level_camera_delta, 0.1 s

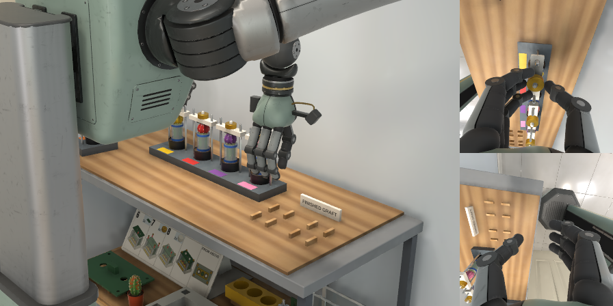R 90 520 1276, -2 100 -4, -57 -4 -82, 44, tips 0 -32 145, 23 29 146, 0 30 147, -23 29 146. L -143 573 1873, -2 100 -2, 73 3 68, 29, tips 0 22 145, 23 -12 145, 0 -24 147, -23 -12 145. Base. Camera 1578, 0 36 93, 100 -1 0

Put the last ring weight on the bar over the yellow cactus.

R500500500500500500501t500500500i500499500m500500500r500500500 L499498500500500500511t500507500i500489501m500494500r500489501 B500500500
